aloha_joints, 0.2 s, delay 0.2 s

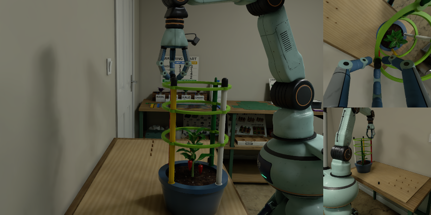R joints -23 11 81 -4 81 -70, 443 171 1192, 1 -1 -100, -6 100 -1, 26, tips 0 -21 145, 19 10 145, -17 10 145. Torso joints 272. Base. Camera 458 1079 1257, 2 -98 -19, -100 -3 2
[-0.396, 0.186, 1.413, -0.071, 1.413, -1.227, 0.18, 0.000, -0.021, 0.145, 0.019, 0.010, 0.145, -0.017, 0.010, 0.145, 0.272, 0.000, 0.000, 0.000]

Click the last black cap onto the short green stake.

[-0.389, 0.166, 1.377, -0.069, 1.468, -1.238, 0.23, 0.000, -0.025, 0.147, 0.021, 0.012, 0.147, -0.021, 0.012, 0.147, 0.272, 0.000, 0.000, 0.000]
